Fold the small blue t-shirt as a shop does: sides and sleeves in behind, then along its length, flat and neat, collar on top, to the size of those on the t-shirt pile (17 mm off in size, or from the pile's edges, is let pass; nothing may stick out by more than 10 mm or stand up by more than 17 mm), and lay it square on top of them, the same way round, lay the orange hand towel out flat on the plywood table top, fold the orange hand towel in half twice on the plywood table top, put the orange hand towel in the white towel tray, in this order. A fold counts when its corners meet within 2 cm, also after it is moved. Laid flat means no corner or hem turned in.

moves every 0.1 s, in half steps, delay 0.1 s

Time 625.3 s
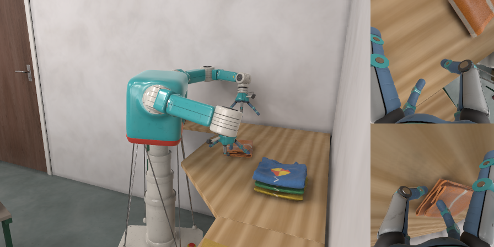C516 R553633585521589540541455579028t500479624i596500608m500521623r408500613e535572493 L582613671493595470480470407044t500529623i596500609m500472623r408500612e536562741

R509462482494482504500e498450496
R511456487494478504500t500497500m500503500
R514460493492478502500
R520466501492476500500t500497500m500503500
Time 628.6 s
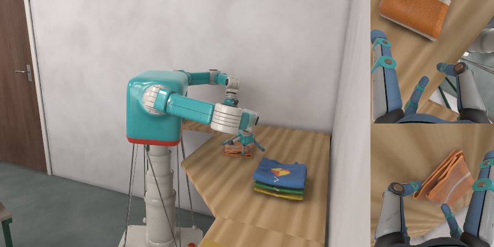C516 R569630586503583556521445580054t500466624i596500608m500534624r408500612e535569493 L557617648486596475446472421026t500520623i592500612m500481623r404500608e545566732

R497498510 L466512458500520498500t500495500m500505500
R497498510502502502500 L472514460502518500500t500495500m500505500
R497498510 L478516465502518500500t500495500m500505500
R497500510500500500500 L480518467502516500500t500495500m500505500
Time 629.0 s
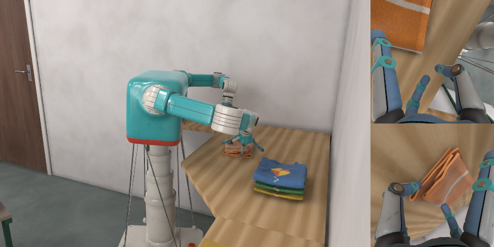C516 R569630588502582557524444579054t500466624i596500608m500534624r408500612e536570494 L551620639483596479435473429016t500515623i592500612m500485623r404500608e551570724

R497500510 L484520469500514500500m500503499
R498500508 L486522471502514500500t500493496i503500498m500512494r503500502
R498500508 L487526475502512500500t500497500i504500496m500504500r501500500
R498500508 L491524477502510500500t500497501m500503501r499500500
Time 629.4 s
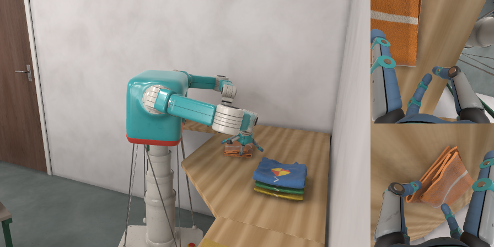C516 R569631590502582557524444579054t500466624i596500608m500534624r408500612e537571496 L547626632481597482427474437000t500508621i594500611m500494621r406500610e556575714

R498498508 L495520484502508500500m500500503
R498498506 L499516488502506500500t500496501m500503501
Lt500497498m500504498
Lt500489494i499500502m500515491r503500503
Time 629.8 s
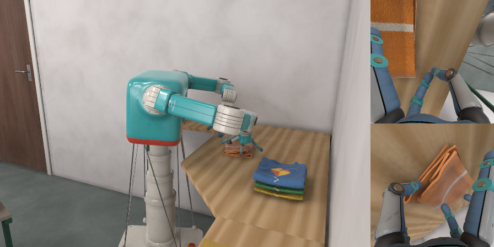C516 R569631591502582557524444579054t500466624i596500608m500534624r408500612e538571496 L547630629480597485424474440000t500506624i596500608m500494624r404500608e557577710

Lt500481487i497500503m500527479r505500504
Lt500486492i495500504m500520487r505500504
L498498500t500494497i495500504m500509495r505500504
L494504504502502502500t500499499i495500504m500503498r505500504
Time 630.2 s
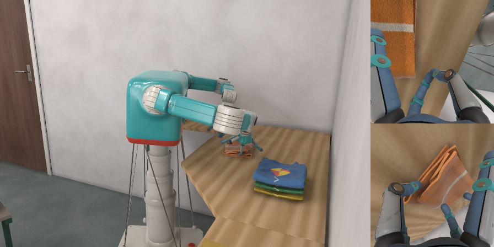C516 R569631591502582557524444579054t500466624i596500608m500534624r408500612e538571496 L547630629480597484424474440000t500504622i593500611m500496623r408500612e557577710

L489512509506502504500i495500504r505500504
L487518513508502504500i494500504r506500504
L487520513508500504500r503500502e500502498
R498498502 L490518507
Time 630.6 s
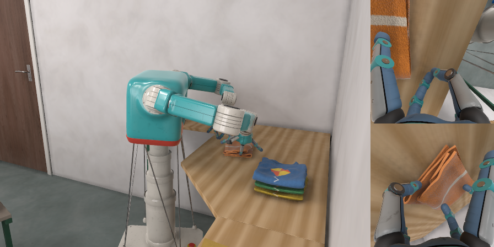C516 R569631591502582557524444579054t500466624i596500608m500534624r408500612e538571496 L545634631477597489424475440000t500505623i587500616m500495623r414500616e557578710

R500498504 L496514502
R500500508 L498512500t500488492i501500499m500517488r499500499
R501500510 L500508500t500479484i499500501m500529475r501500500
R501500510 L498504500t500475480i496500503m500533468r503500502
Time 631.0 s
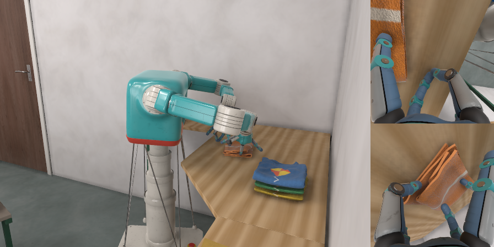C516 R569632593502582557524444579054t500466624i596500608m500534624r408500612e538572498 L544637632476597490424475440000t500504622i586500616m500496622r415500617e556580710

R501498510 Li495500503r506500503
R500498508 Li494500503r506500503
R500498508 Lt500476481i494500503m500533469r506500503
R502496508 Lr505500502
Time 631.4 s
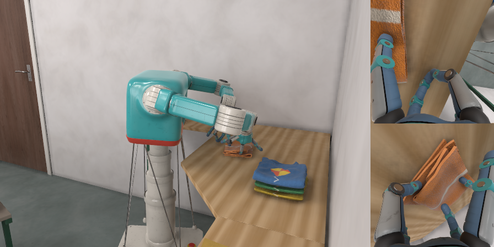C516 R569632594502582557524444579054t500466624i596500608m500534624r408500612e539572499 L544637632476597489424475440000t500503622i584500617m500497621r420500619e556580710

R502494508 L498500502i494500503r504500502
R502490508
R502488508
R500488506
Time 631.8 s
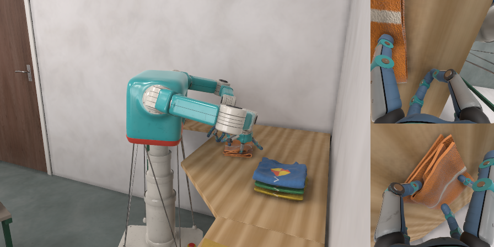C516 R570631596502582557524444579054t500466624i596500608m500534624r408500612e540572500 L544637632476597489424475440000t500503622i584500617m500496622r424500621e556580710

R500488504
Li495500503
hold
R498498502
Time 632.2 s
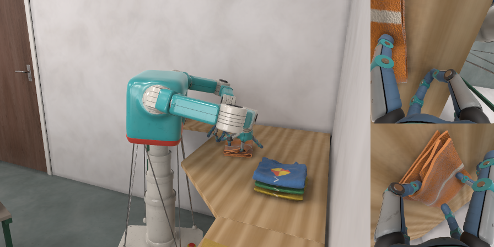C516 R570629597502582557524444579054t500466624i596500608m500534624r408500612e541571501 L544637632477597489424475440000t500503622i584500617m500496622r425500622e556580710

Li494500503
hold
R500496502
R502496506
R503496512 Li495500503
R505496514
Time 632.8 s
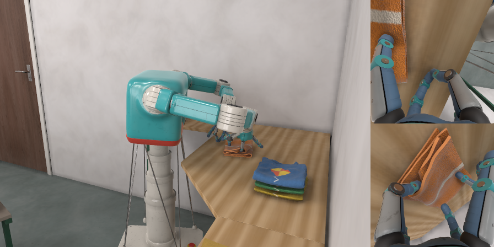C516 R571629598502582557524444579054t500466624i596500608m500534624r408500612e541571502 L544637632477597489424475440000t500503622i583500617m500496622r425500622e556580710

R505496516
R505498514
R503498512 Li494500503
R502498508
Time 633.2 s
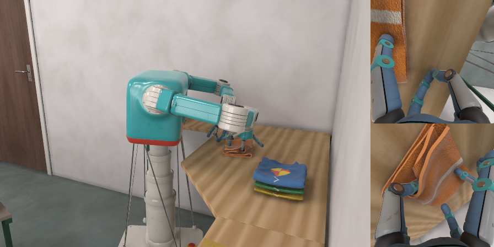C516 R572629601502582557524444579054t500466624i596500608m500534624r408500612e543572504 L544637632477597489424475440000t500503622i584500617m500496622r425500622e556580710

hold
hold
Li495500503
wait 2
R500500504 Li494500503
R502500508
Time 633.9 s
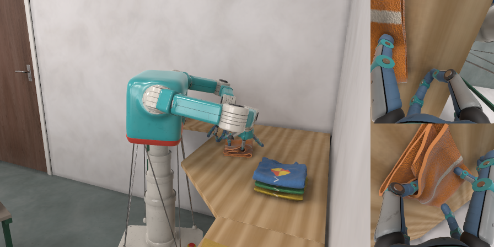C516 R572629602502582557524444579054t500466624i596500608m500534624r408500612e543572506 L544637632477597489424475440000t500503622i583500618m500496622r425500622e556580710

R505500510
R509498511
R512498509 Li495500503
R516498505
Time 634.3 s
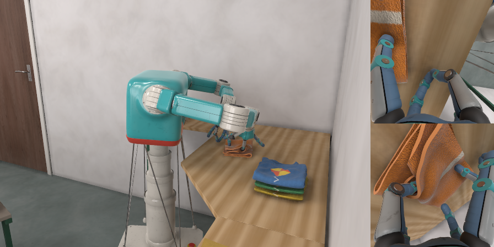C516 R574630604502582557524444579054t500466624i596500608m500534624r408500612e544573507 L544637632477597489424475440000t500503622i583500618m500496622r425500622e556580710

R518496499
R520496495e504494506 Li494500503
R518494495
R516494495
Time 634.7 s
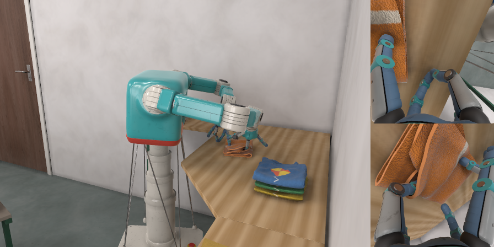C516 R578630603502582557524444579054t500466624i596500608m500534624r408500612e545573509 L544637632477597489424475440000t500503622i583500618m500496622r425500622e556580710

R512496495
R508496494 Li495500503
R504496496
hold
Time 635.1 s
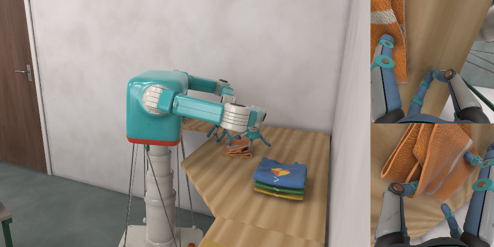C516 R581629602502582557524444579054t500466624i596500608m500534624r408500612e545572509 L544637632477597489424475440000t500503622i583500618m500496622r425500622e556580710

Li494500503
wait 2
R502496500
R506496502
R510496503 Li495500503
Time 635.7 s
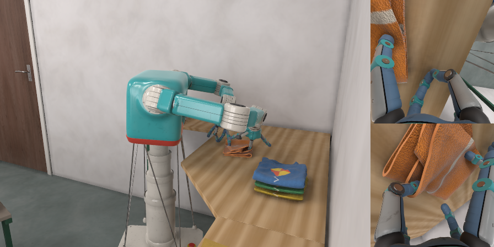C516 R582629602502582557524444579054t500466624i596500608m500534624r408500612e545572509 L544637632477597489424475440000t500503622i583500618m500496622r425500622e556580710

R512496503
R516496503
R516498501 Li494500503
R512498501t500501499
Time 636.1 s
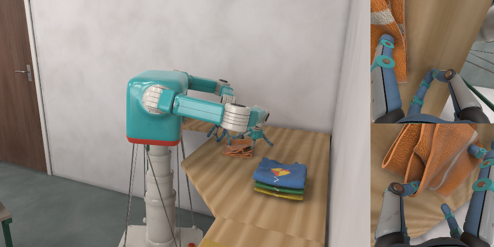C516 R585629603502582557524444579054t500466624i596500608m500534624r408500612e546573512 L544637632477597489424475440000t500503622i583500618m500496622r425500622e556580710

R508498500
hold
hold
hold
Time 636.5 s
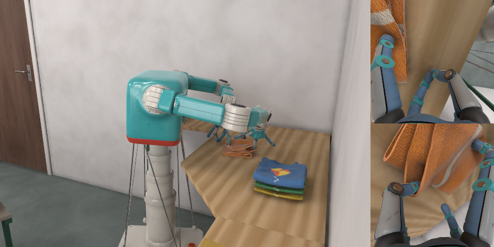C516 R587629603502582557524444579053t500467623i596500608m500534624r408500612e546574512 L544637632477597489424475440000t500503622i583500618m500496622r425500622e556580710

Rt500499501 Li495500503
R496498504
R493500510
R491500514 Li494500503
R489498513
R491498510t500504499m500496499
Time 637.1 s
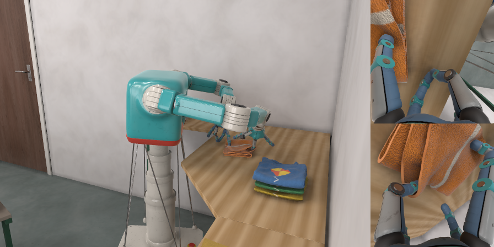C516 R586630605502582557524444579054t500466624i596500608m500534624r408500612e547574513 L544637632477597489424475440000t500503622i583500618m500496622r425500622e556580710

R494500502t500508498i498500501m500489497r497500498
R496502496t500502499i499500500m500497499r496500496
R496502494t500510497i499500501m500486496r498500498
R496502496t500501501i502500499m500499501r497500498
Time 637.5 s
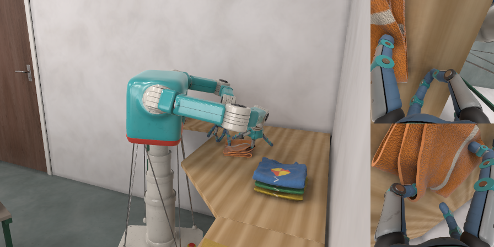C516 R584630605502582557524444579042t500472622i595500610m500527622r406500611e547574513 L544637632477597489424475440000t500503622i583500618m500496622r425500622e556580710

R496500496t500502501m500498501
R498500494t500501502m500500502
R498500494t500504500m500498501 Li495500503
R496502496t500505500m500496500
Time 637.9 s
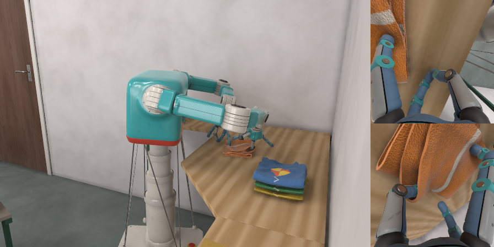C516 R584631604502582557524444579036t500475623i596500609m500524623r405500609e546574512 L544637632477597489424475440000t500503622i583500618m500496622r425500622e556580710

R496502496t500505500m500496500
R496502494t500504500m500496500 Li494500503
R496500494t500505500m500496500
R496500496t500505500m500496500
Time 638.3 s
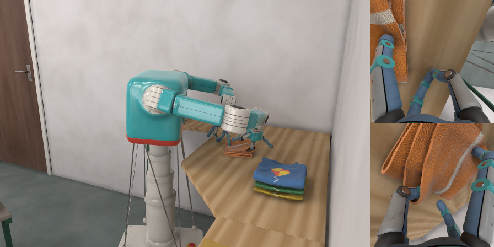C516 R584632603502582557524444579026t500481623i595500609m500520623r405500610e545575511 L544637632477597489424475440000t500503622i583500618m500496622r425500622e556580710

R496500496t500505500m500495500
R498502496t500505500
R498502494t500505500m500495500
Rt500504500m500495500
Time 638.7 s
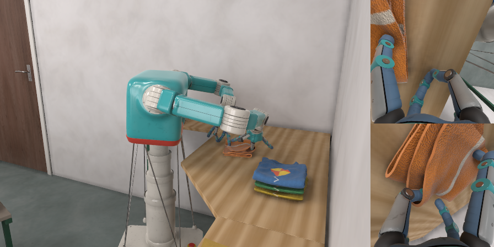C516 R583633602502582557524444579016t500486623i595500609m500515623r405500610e545575510 L544637632477597489424475440000t500503622i583500618m500496622r425500622e556580710

hold
Rt500507497i499500500m500491495r500500499
Rt500503500i501500499m500497500r499500499
Rt500504501m500497501
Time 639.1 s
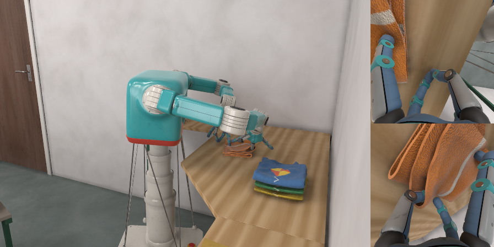C516 R583633601502582557524444579003t500492622i594500611m500509622r406500611e545575510 L544637632477597489424475440000t500503622i583500618m500496622r425500622e556580710

Rt500503501
Rt500505500m500495500
Rt500507499m500493500
Rt500508499m500492501
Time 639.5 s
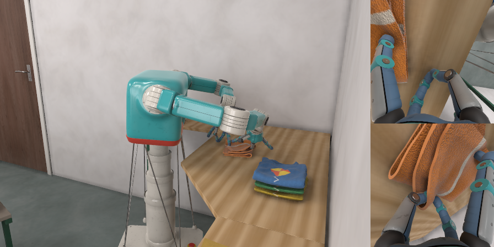C516 R583633601502582557524444579003t500493625i595500610m500509625r406500611e545575510 L544637632477597489424475440000t500503622i583500618m500496622r425500622e556580710

Rt500507496m500488498
Rt500520488i499500500m500474483r500500499
R498498500t500529479i497500502m500459467r502500502
Rt500533473i495500504m500456458r505500504
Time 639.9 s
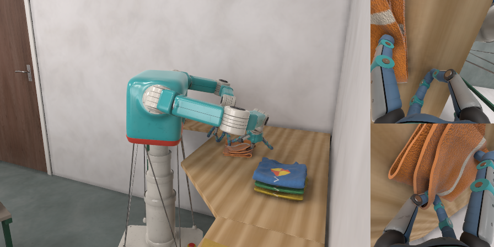C516 R583633601502582557524444579000t500494625i593500611m500508627r407500611e545575510 L544637632477597489424475440000t500503622i583500618m500496622r425500622e556580710

Rt500532474i495500504r505500504
Ri497500502r505500504
Ri498500501r504500503
Ri498500501r503500502
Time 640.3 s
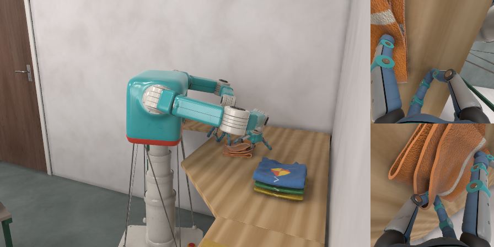C516 R583633601502582557524444579000t500495625i586500617m500508627r412500616e545576510 L544637632477597489424475440000t500503622i583500618m500496622r425500622e556580710

Ri497500502
Ri495500503
Rr502500501
hold
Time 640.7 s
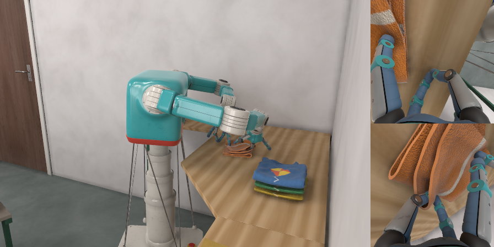C516 R583633601502582557524444579000t500495625i581500619m500508627r416500618e545576510 L544637632477597489424475440000t500503622i583500618m500496622r425500622e556580710

R498496500i498500501r503500502
R496496496i498500501r503500502
R495494490
R493494486i498500501r501500500
R489494481
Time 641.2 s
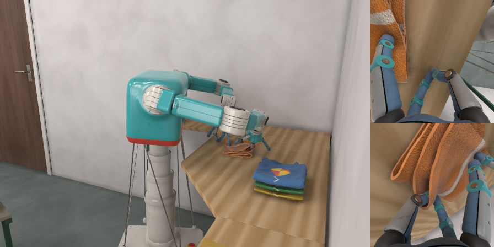C516 R583633600502582557524444579000t500495625i580500620m500508627r418500620e544575509 L544637632477597489424475440000t500503622i583500618m500496622r425500622e556580710

R489496479
R487496481i499500500r503500501
R487498483r504500502
R487498481i498500500r504500502e491490481
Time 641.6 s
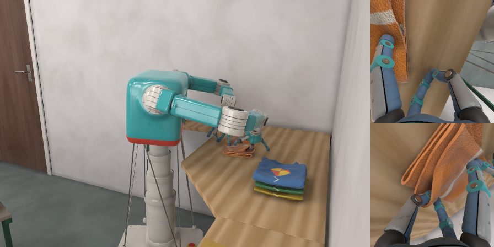C516 R581632596502582557524444579000t500495625i578500621m500508627r419500619e542575505 L544637632477597489424475440000t500503622i583500618m500496622r425500622e556580710

R487498481i498500501r504500502
R487498483i498500501
R489500487
R492498492
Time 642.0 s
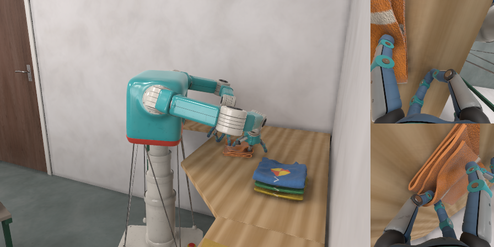C516 R578632592502582557524444579000t500495625i576500622m500508627r424500622e540573501 L544637632477597489424475440000t500503622i583500618m500496622r425500622e556580710

R494498496
hold
hold
hold
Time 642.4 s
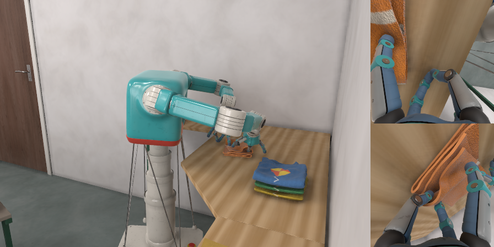C516 R577633591502582557524444579000t500495625i576500622m500508627r425500622e539573500 L544637632477597489424475440000t500503622i583500618m500496622r425500622e556580710

R498496500t500530477i502500499m500458463r498500499
R498496498t500519487i510500495m500472479r490500495
R498494496t500500496i517500490m500495493r484500490
R498494494t500500498i515500490m500498496
Rt500491498i512500491m500506496r489500492
R496496496t500496499i507500494m500501496r492500494
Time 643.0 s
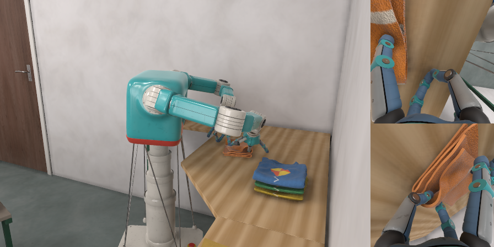C516 R577632590502582557524444579002t500494623i589500614m500509625r412500615e539573499 L544637632477597489424475440000t500503622i583500618m500496622r425500622e556580710

R496496496t500489499m500508497
R498496496t500496500m500505500
R498496496t500494501m500508502r499500499
R498496494m500505502
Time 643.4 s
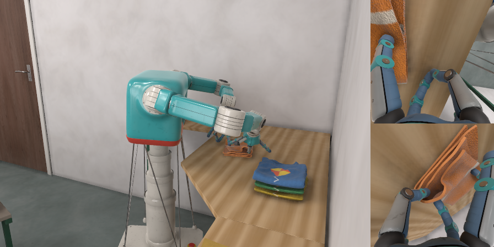C516 R577632589502582557524444579017t500484623i596500609m500515622r404500609e538573498 L544637632477597489424475440000t500503622i583500618m500496622r425500622e556580710

R497496490m500503501
R499498484t500498500m500502500
R499500476
R498500472 L498496500
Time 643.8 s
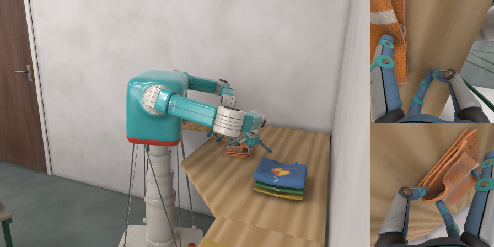C516 R577632586502582557524444579024t500481623i596500608m500519623r404500609e537573496 L544637632477597489424475440000t500503622i583500618m500496622r425500622e556580710

R494498472 L498486500
R491498475t500499500m500501500 L498474500i495500503
R489498479 L498460500i495500503
R487496485t500497500m500503500 L500452502
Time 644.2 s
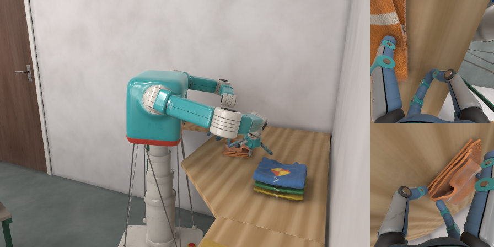C516 R576632581502582557524444579025t500481623i596500608m500519623r404500608e534573492 L544635632476597489424475440000t500503622i580500620m500496622r425500622e557578710

R482492491498500500500 L506450504500496500500t500482487i503500498m500526479r495500498
R480488493494500498500t500496500m500504500 L516456507498492500500t500496496i511500493m500509493r486500492
R478482497492500496500 L535460514496482502500t500507501i516500489m500494501r484500491
R476478499490502495500t500496500m500504500 L551466521494472502500t500508501i514500491m500492501r486500491
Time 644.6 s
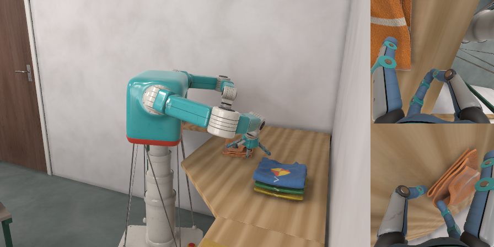C516 R573631578503583556524445580031t500478623i596500608m500522623r404500608e532571490 L546625633477596488426474438000t500504622i581500619m500496622r420500620e557573712

R474478499490502495500t500497500m500504500 L559474523492466502500t500509501i509500493m500489502r490500492
R474480501492502496500t500496500m500504500 L557482523492466502500t500506501i505500496m500493502
R476486503494502496500t500496500m500504500e500480500 L551490521492468502500t500507500m500492501
R476490507t500496500m500504500 L545494519492468502500t500504500m500495500r498500498
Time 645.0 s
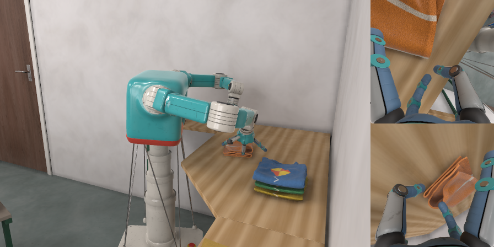C516 R568628578507586550523450583040t500473623i596500608m500526623r404500608e531566488 L558620637479595478443470424013t500513623i594500610m500487623r406500611e553570720

R475492515498500496500t500496500m500505500 L543498516490468501500t500507500m500492500r498500498
R475492517500500496500t500496500 L541498516490468501500t500503500m500496500r498500498
R479496515500500496500m500503500 L539498516490468501500t500507500m500493500
R485498511m500502500 L535498516488468501500t500503500m500496500r496500496
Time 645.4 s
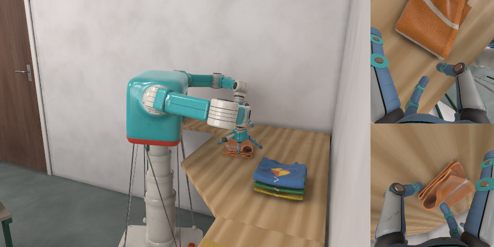C516 R563626580509587549522450584049t500469623i596500608m500531623r404500608e531564489 L568619640484593467463463415026t500520623i596500609m500481623r408500612e550571726

R492498508 L527498512490474499500t500506500m500494500
L520498509494482500500
L508498502496490500500
L502498500
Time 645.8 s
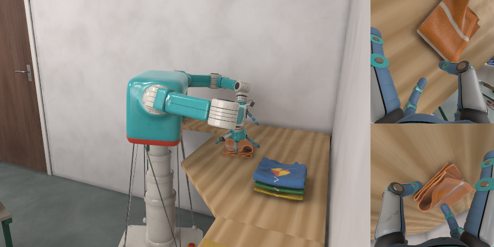C516 R561626582510587549521450584053t500467623i596500608m500533623r404500608e532564489 L575619643490590458480457412037t500526623i596500609m500475623r408500612e546572730

L498498500500500500500
hold
L498496500
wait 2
L498496500
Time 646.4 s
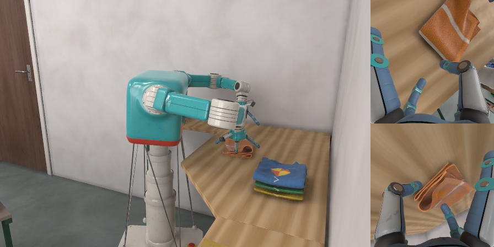C516 R561626582510587549522450584053t500467623i596500608m500533623r404500608e532564489 L575619643491590457481456412040t500527623i596500609m500474623r408500612e546572730

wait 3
R496498502502510500500
R494498502504520500500t500501500m500499500
R492498504504528502500
R490500505504534504500
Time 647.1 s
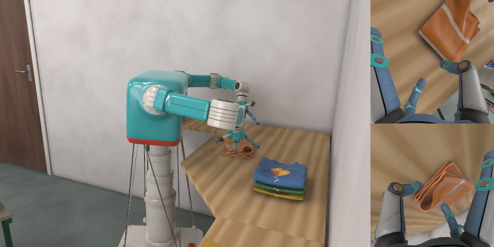C516 R561626582514586549530449581052t500467623i596500608m500533623r404500608e531565488 L575619643491590457481456412040t500527623i596500609m500474623r408500612e546572730

R487502509506534504500t500505499i498500501m500494499r502500501
R489502509506532504500t500501500i501500500m500499500r501500500
R491504510504526502500t500504499i499500501m500494499r501500501
R489504511502522502500t500499500i501500499m500501500r498500499
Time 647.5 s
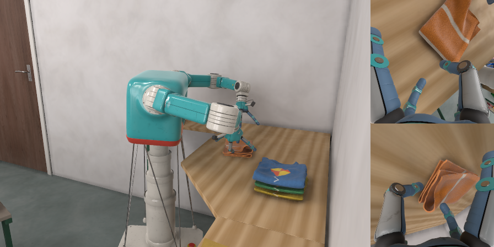C516 R559627583522585548548448570046t500470623i595500609m500530623r405500610e531568489 L575619643491590457481456412040t500527623i596500609m500474623r408500612e546572730

R489504511502514502500r499500500
R491504514502508500500m500502501
R493506514500504500500
R493508516
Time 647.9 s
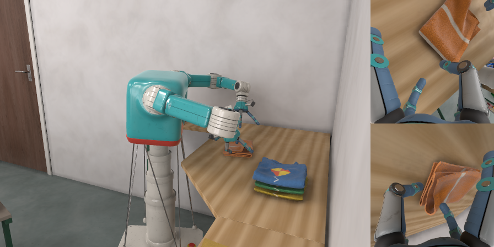C516 R558629586527585546557447563047t500470623i596500609m500530623r404500609e532572490 L575619643491590457481456412040t500527623i596500609m500474623r408500612e546572730

R493508518
R491508518
R493508514r500500499
R493506512
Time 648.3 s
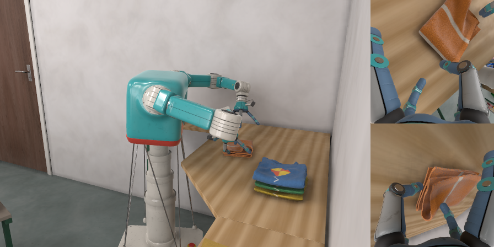C516 R556631589527585546557448563048t500470623i596500608m500530623r404500609e535575494 L575619643491590457481456412040t500527623i596500609m500474623r408500612e546572730

Rr499500499
Rr497500497
Rr497500497
Rr497500497
hold
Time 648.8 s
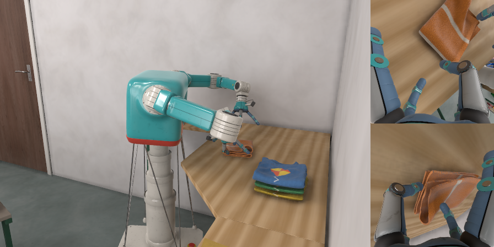C516 R556632591527585546557448563048t500470623i596500608m500530623r406500611e536577495 L575619643491590457481456412040t500527623i596500609m500474623r408500612e546572730

R500500502e502496502
R502504502
R504504504
R506500508
R507494512
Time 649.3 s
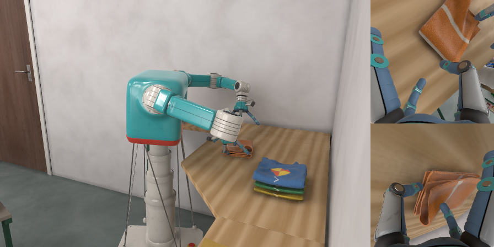C516 R556633591527585546557448563048t500470623i596500608m500530623r406500611e536576496 L575619643491590457481456412040t500527623i596500609m500474623r408500612e546572730

R509488513
R509486513
R507488512
R505492510
